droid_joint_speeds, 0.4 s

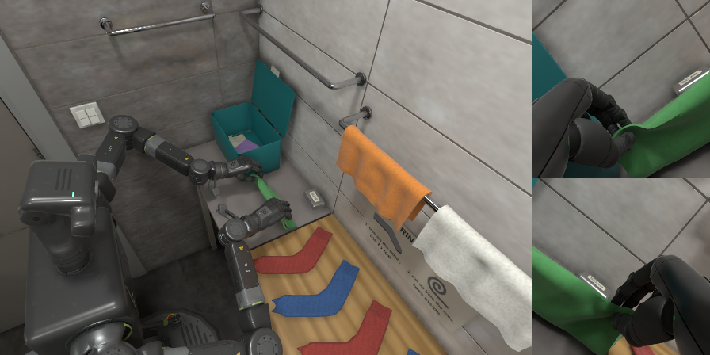R joints 66 12 -70 104 -6 -76 66, 577 76 921, 59 14 -79, 77 18 61, 1, tips 13 42 122, 21 58 125, 4 58 126, -12 51 121, -28 55 109. L joints 99 68 -109 120 -4 -45 98, 577 261 921, 63 -7 -77, -77 9 -63, 1, tips 18 -42 123, 21 -59 125, 4 -56 124, -13 -53 122, -28 -55 109. Torso joints 215. Base. Camera 258 -457 1755, 31 61 -73, 90 -44 0

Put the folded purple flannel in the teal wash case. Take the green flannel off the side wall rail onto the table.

[-0.14, 0.04, -0.10, 0.16, -0.22, -0.08, 0.09, 1.00, 0.000, 0.000, 0.000, 0.000, 0.000, 0.000, 0.000, 0.000, 0.000, 0.000, 0.000, 0.000, 0.000, 0.000, 0.000, -0.08, 0.09, -0.11, 0.16, -0.29, -0.11, 0.17, 1.00, 0.000, 0.000, 0.000, 0.000, 0.000, 0.000, 0.000, 0.000, 0.000, 0.000, 0.000, 0.000, 0.000, 0.000, 0.000, -0.003, 0.000, 0.000, 0.000]
